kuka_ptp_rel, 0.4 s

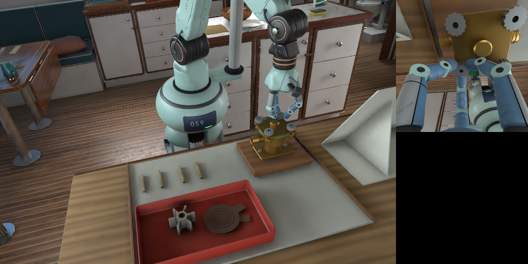R joints -22 13 105 -4 53 149, 411 168 136, -1 1 -100, -58 -82 0, 18, tips 0 -17 146, 14 7 145, -16 8 147. Torso joints 248. Base. Camera 1074 -208 593, -81 15 -56, 24 97 -8

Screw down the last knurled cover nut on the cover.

PTP_REL {A1 -0.16, A2 -0.05, A3 0.09, A4 -0.35, A5 -0.15, A6 13.55}
GRIP(3.0)
SET_thumb({thumb_x 0.0, thumb_y -2.2, thumb_z 0.6})
SET_index({index_x 3.5, index_y 3.0, index_z 1.8})
SET_middle({middle_x -3.0, middle_y 1.3, middle_z 1.7})
